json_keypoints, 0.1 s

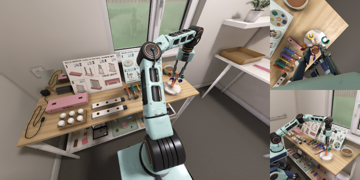R 454 -397 192, 0 0 -100, -59 -81 0, 38. Base. Head -18 47. Camera -4 110 623, 65 -21 -73, -31 -95 0
{"arm": {"points": [453.2, -396.8, 311.8, 470.8, -373.8, 191.8, 436.6, -420.3, 191.8]}, "base": [0.0, 0.0, 0.000], "head": [-0.318, 0.814]}

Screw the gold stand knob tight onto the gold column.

{"arm": {"points": [452.7, -397.3, 312.0, 470.4, -374.2, 192.1, 436.2, -420.8, 192.0]}, "head": [-0.316, 0.815]}
